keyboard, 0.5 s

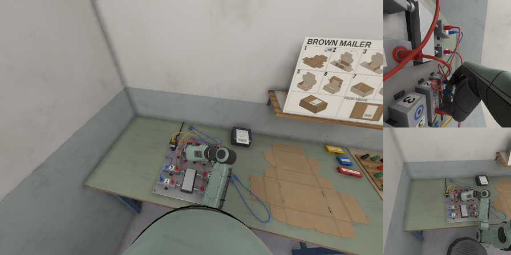R 4 675 463, -11 66 75, -99 0 -15, 0, tips 22 41 129, 25 67 131, 8 54 78, -14 51 69. Base. Head 7 46. Camera 755, 0 72 70, 100 0 0

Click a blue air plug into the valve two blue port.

> a14 r2 w2 thumb 0 2 -1 index 0 -1 -1 middle 0 0 -1
